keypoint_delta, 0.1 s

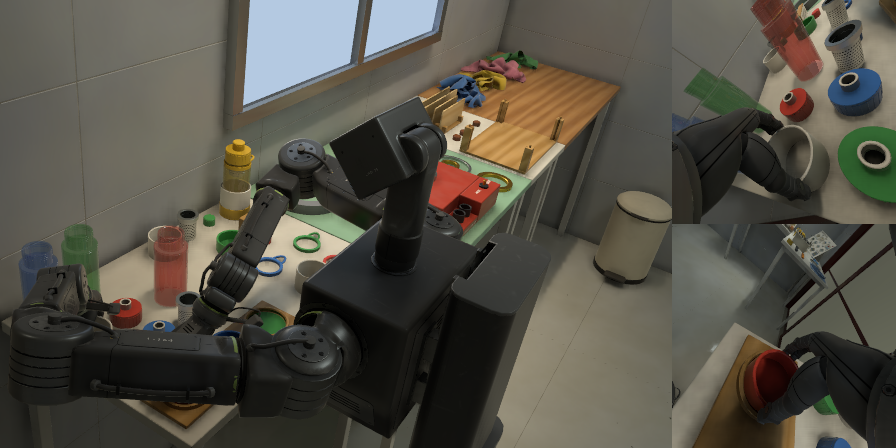R -149 896 908, -1 100 0, -72 -1 -69, 71, tips 12 -4 104, 20 80 105, 5 80 105, -8 35 47, -18 35 43. L -342 893 1005, 0 100 0, 6 0 -100, 72, tips 13 4 104, 20 -80 105, 5 -80 105, -8 -34 56, -18 -33 50. Base. Camera 1736, 7 51 86, 99 -13 0

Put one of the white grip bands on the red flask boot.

R499501500504500503497499497t500499500i500501500m500501500r500500500l500500500 L500501500499499514501500485t500493502i500502500m500499500r500500499l500500499 B500500500
